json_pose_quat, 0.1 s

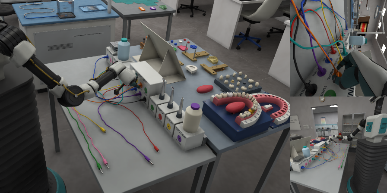R 594 -436 114, 65 -31 -69, 43 90 0, 10, tips 18 30 124, 15 66 125, 6 44 65, -10 42 58, -22 41 53. Base. Camera -632 -1171 1022, 72 40 -57, 53 -84 9
{"arm": {"position": [0.594, -0.436, 0.114], "rotation": [0.383, 0.205, 0.896, -0.086], "gripper": 0.010, "thumb": [0.018, 0.030, 0.124], "index": [0.015, 0.066, 0.125], "middle": [0.006, 0.044, 0.065], "ring": [-0.010, 0.042, 0.058], "little": [-0.022, 0.041, 0.053]}, "base": [0.000, 0.000, 0.000]}

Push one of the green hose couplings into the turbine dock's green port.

{"arm": {"position": [0.593, -0.436, 0.114], "gripper": 0.012, "thumb": [0.015, 0.027, 0.124], "middle": [0.006, 0.044, 0.071], "ring": [-0.010, 0.040, 0.063], "little": [-0.021, 0.040, 0.057]}}
